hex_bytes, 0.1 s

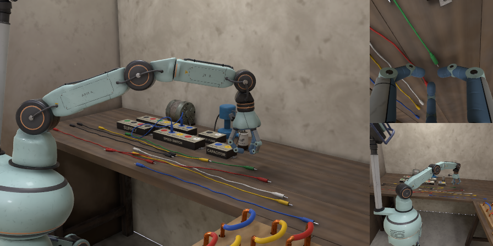R 217 493 1404, 8 99 -6, 100 -9 -4, 28, tips 0 -22 133, 19 11 133, -19 11 133. Base. Camera 560, 0 26 96, 100 1 0

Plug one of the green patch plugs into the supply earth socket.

83A7E88B0800800800CD1800800800800800800800800800800800800
